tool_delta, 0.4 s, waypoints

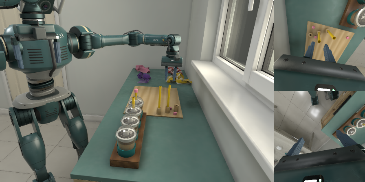R -325 139 625, 0 100 0, 70 0 72, 110. L 192 306 1006, -1 100 0, -99 -1 13, 32. Base. Camera 530, 1 36 93, 100 -1 0

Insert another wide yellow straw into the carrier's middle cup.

L501497553500500500500 B500500500
